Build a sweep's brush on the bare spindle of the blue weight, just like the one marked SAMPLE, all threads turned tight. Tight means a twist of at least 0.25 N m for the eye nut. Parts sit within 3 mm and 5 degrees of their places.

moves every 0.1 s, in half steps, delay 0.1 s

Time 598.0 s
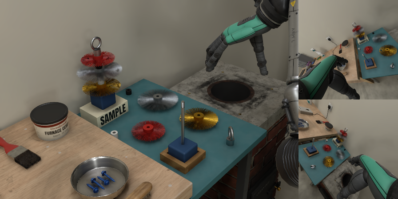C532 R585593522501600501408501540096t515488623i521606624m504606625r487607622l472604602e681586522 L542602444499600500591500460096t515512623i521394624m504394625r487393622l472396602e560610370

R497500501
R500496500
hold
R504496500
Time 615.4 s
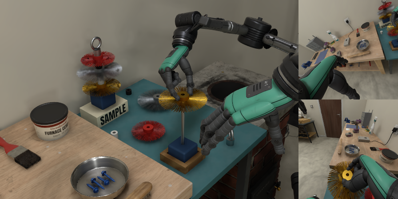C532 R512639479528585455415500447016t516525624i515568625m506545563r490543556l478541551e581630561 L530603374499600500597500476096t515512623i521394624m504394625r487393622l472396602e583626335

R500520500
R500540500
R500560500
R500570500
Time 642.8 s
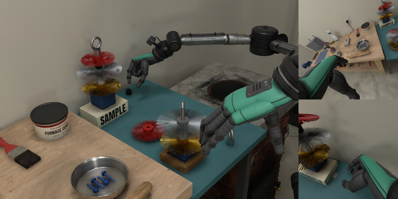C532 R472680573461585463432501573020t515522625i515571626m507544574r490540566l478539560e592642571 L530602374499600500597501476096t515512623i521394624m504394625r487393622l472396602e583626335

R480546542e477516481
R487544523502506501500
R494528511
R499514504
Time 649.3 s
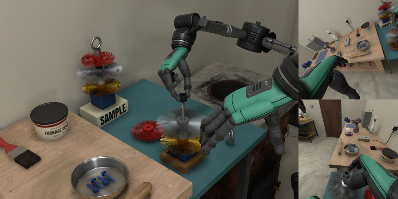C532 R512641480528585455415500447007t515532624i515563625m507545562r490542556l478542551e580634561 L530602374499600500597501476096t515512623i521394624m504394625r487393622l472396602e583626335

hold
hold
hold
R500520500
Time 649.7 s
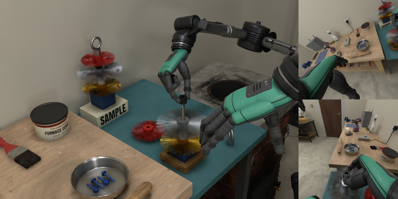C532 R512642480528585455415500447007t515532624i515563625m507545562r490542556l478542551e581634561 L530602374499600500597501476096t515512623i521394624m504394625r487393622l472396602e583626335

R500542500
R500558500
R499558502
R502546501
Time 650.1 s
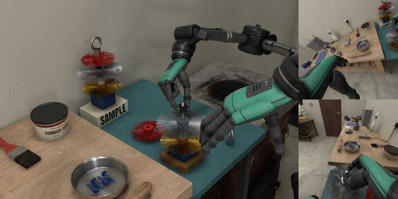C532 R512651480528585455415500447007t515532624i515563625m507545562r490542556l478542551e581637563 L530602374499600500597500476096t515512623i521394624m504394625r487393622l472396602e583626335

R502530501t502511497i502489497
Rt501504499i501496499
R500504500t500499500i500501500
Rt500499500i500501500
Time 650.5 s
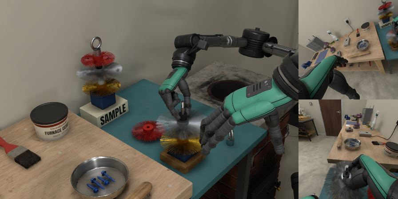C532 R512657480528585455415500447008t515531624i515564625m507545562r490542556l478542551e582641564 L530602374499600500597501476096t515512623i521394624m504394625r487393622l472396602e583626335

Rt500498500i500501500
Rt500498500i500502500
Rt500493500i500505500m500499502r500499501l500499501
Ri500506500m500499506r500497503l500500503
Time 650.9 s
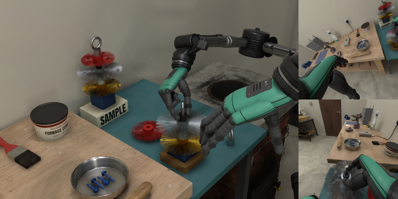C532 R512657480528585455415500447012t515528624i515567626m507545562r490542556l478542551e582641564 L530602374499600500597500476096t515512623i521394624m504394625r487393622l472396602e583626335

Ri500504500r500499506l501498505
Rm499500506r500499505l500499503
Rm499500506l501498504
Rm500500505r500500502
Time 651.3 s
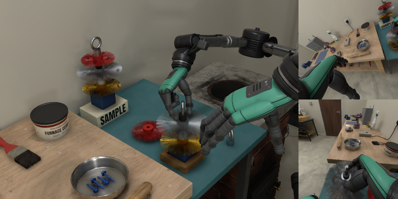C532 R512657480528585455415500447020t515523624i515572626m506544569r490540562l478540556e582641564 L530602374499600500597500476096t515512623i521394624m504394625r487393622l472396602e583626335

Rm500500503r500500502l501499503
Rm500500502r500500502l500500502
Rr500500502
R499498502t501497500i500502500
R493486512t501493500i500506500r500500501
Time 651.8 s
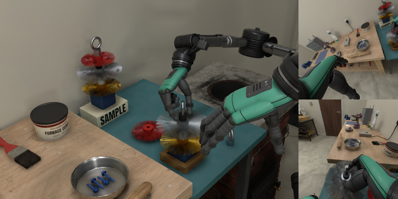C532 R512657480528585455415500447020t515522624i515572626m506543574r491540565l479539559e582641564 L530602374499600500597501476096t515512623i521394624m504394625r487393622l472396602e583626335

R483476530500502500500t500494500e500486500
R466474551500506500500e502484501
R455482569500512500500e505490504
R456490567500532500500e518492515
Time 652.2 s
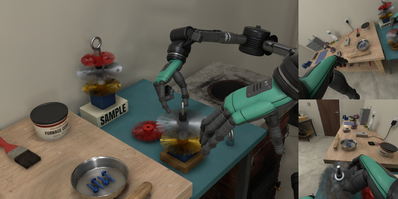C532 R508653485527585455414500449029t515517624i515578626m506544574r491540566l479539559e582639564 L530602374499600500597501476096t515512623i521394624m504394625r487393622l472396602e583626335

R461502558500554500500e536490530
R466514551499566502500
R468530552499568502500
R466548551500568500500
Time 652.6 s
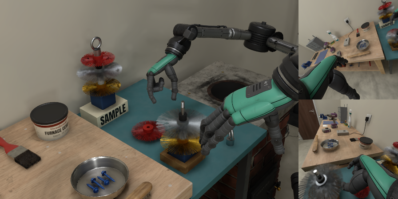C532 R499654498511585448402500479029t515516624i515578626m506544574r491540566l479539559e588637568 L530603374500600500597500476096t515512623i521394624m504394625r487393622l472396602e583626335

R465570549500568500500
R467588543500568500500
R471594538500564500500
R476588530500550500500e493520495
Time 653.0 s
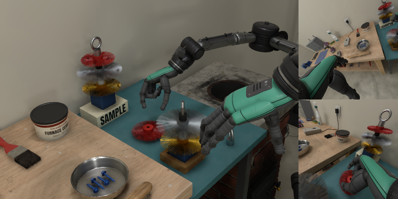C532 R490669509483585450406500533029t515516624i515578626m506544574r491540566l479539559e593638572 L530602374499600500597501476096t515512623i521394624m504394625r487393622l472396602e583626335

R482578521500534500500e490520492
R488564515502518501500e495520496
R493554508e497518497
R497534503
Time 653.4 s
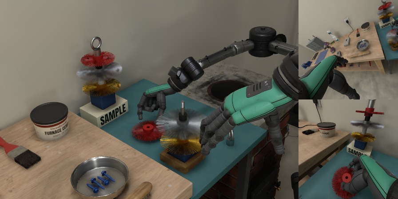C532 R486684514472585455415500552029t515516624i515578626m506544574r491540566l479539559e592643571 L530603374499600500597500476096t515512623i521394624m504394625r487393622l472396602e583626334

R500514500
hold
R500500500
hold
hold
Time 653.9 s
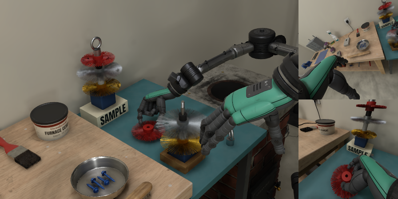C532 R486688514472585455415500552029t515516624i515578626m506544574r491540566l479539559e591644570 L530602374499600500597500476096t515512623i521394624m504394625r487393622l472396602e583625334

hold
R499502502
R499506502
R499510502
R500510500
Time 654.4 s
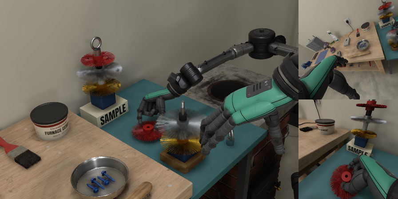C532 R486688514472585455415500552029t515516624i515578626m506544574r491540566l479539559e591645570 L530602374499600500597501476096t515512623i521394624m504394625r487393622l472396602e583625334

R500512500
R500512500
R500510500
R497510501
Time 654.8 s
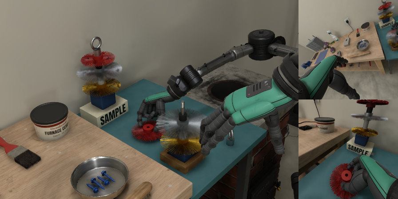C532 R486691514472585455415500552029t515516624i515578626m506544574r491540566l479539559e591646570 L530602374499600500597501476096t515512623i521394624m504394625r487393622l472396602e583625334

R500500500
hold
Rt499500500
hold
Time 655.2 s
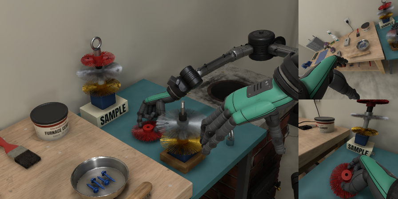C532 R486691514472585455415500552029t515516624i515578626m506544574r491540566l479539559e591646570 L530603374499600500597501476096t515512623i521394624m504394625r487393622l472396602e583626334

hold
Rt499500500
Rt499502500i499497500
R502500501t500505500i500495500
Ri500495500
Rt499505500i500494500
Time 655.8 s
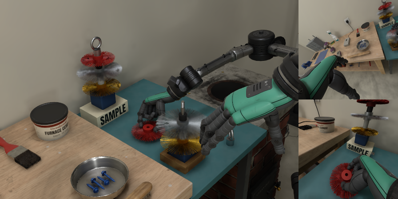C532 R486691514472585455415500552026t516518625i515574626m506544574r491540566l479539559e591646570 L530602374499600500597501476096t515512623i521394624m504394625r487393622l472396602e583625334

Rt499504500i500494500
Rt499504500i500494500
Rt499505500i500496500
Rt500505500i500499500
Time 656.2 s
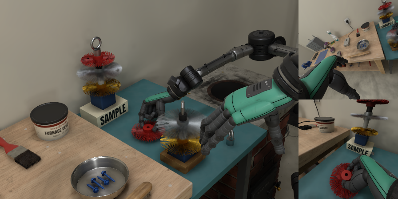C532 R486691514472585455415500552019t516522625i515569626m506544574r491540566l479539559e591646570 L530602374499600500597501476096t515512623i521394624m504394625r487393622l472396602e583625334

Rt499501499i500497499
Rt500507498i501490497m500500499l500500499
Rt500513497i502483496m500500497r500500497l501500497
Rt501518496i503481495
Rt500513497i501488497m500500497r500500497l501501497
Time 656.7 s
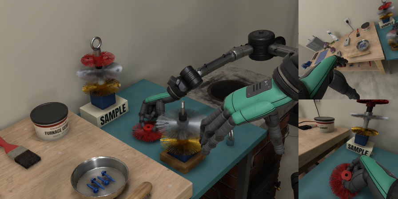C532 R486691514472585455415500552017t516523624i515567625m506544572r491540564l479539558e591646570 L530602374499600500597500476096t515512623i521394624m504394625r487393622l472396602e583625334

Rt500508498i500492498m500500497r500500497l500500498
Rm500500497l500500498
Rm500500497r500500497l500500498
Rm500500497l500501498
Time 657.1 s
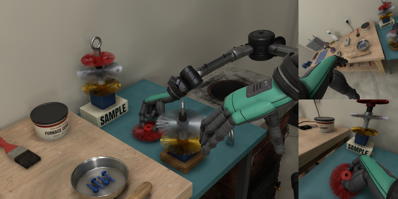C532 R486691514472585455415500552017t516523624i515567625m506544569r491540561l479539555e591646570 L530602374499600500597501476096t515512623i521394624m504394625r487393622l472396602e583625334

R500496500
R500476500m500500497r499501498l500501498
R500450500
R500412500
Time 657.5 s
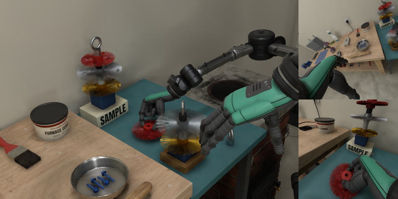C532 R486688514472585455415500552017t515523624i515567625m506544565r490540558l479541552e591646570 L530603374499600500597500476096t515512623i521394624m504394625r487393622l472396602e583626334

R503384499m500501499r500502499l500501499e498456499
R507370492500496500500t500510498e500448500
R513374481500490500500t501512498i502490498m500501499e499452497
R518394475500468500500t501513497i502488497r500501499
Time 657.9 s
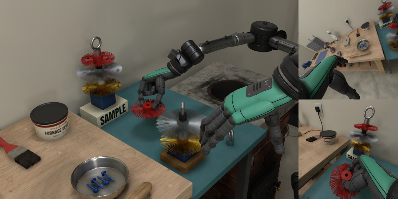C532 R487665513473585454414500551018t515523624i515567625m506545564r490542557l478542551e591638570 L530603374499600500597500476096t515512623i521394624m504394625r487393622l472396602e583625334

R520412469500444500500t501515497i502486496
R524426464500430500500t501516496i502484495
R527430457500428500500t501518496i503482495
R529436451500428500500i503483495
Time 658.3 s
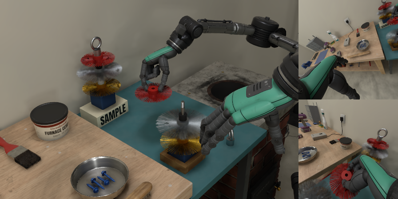C532 R491649507489585448402500520017t515524624i515567625m506545563r490543556l478542551e590633569 L530602374499600500597501476096t515512623i521394624m504394625r487393622l472396602e583625334

R532442448498428499500
R540448438498434499500e462488465
R547454430500444500500
R554468424499456502500
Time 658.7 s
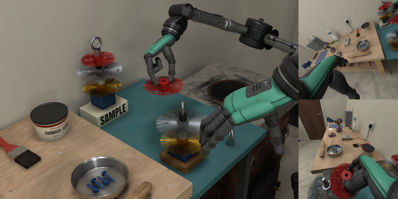C532 R500636494518585450406500466017t515524624i515567625m506545563r490543556l478542551e583631563 L530603374499600500597500476096t515512623i521394624m504394625r487393622l472396602e583626334

R554488422500466500500
R544510439500480500500
R529520462
R515518482t501512497i502488497m500500499
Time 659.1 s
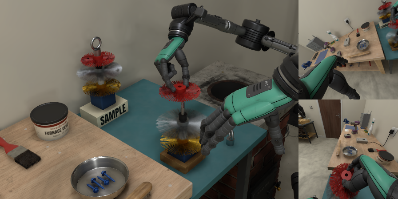C532 R510634481527585455415499448017t515524624i515567625m506545563r490543556l478542551e579631559 L530603374499600500597500476096t515512623i521394624m504394625r487393622l472396602e583625334

Rt501508498i501492498
hold
Rm500500501
hold
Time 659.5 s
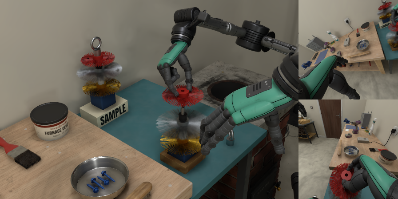C532 R511636479527585454415499448018t515523624i515567625m506545562r490543556l478542551e579632560 L530602374499600500597500476096t515512623i521394624m504394625r487393622l472396602e583625334

R499504502
R499506502
R500510500
R502510501
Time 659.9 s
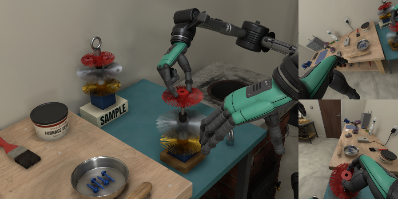C532 R511637479527585454415499448018t515523624i515567625m506545563r490543556l478542551e579633560 L530602374499600500597500476096t515512623i521394624m504394625r487393622l472396602e583625334

R502512501
hold
R500502500
hold
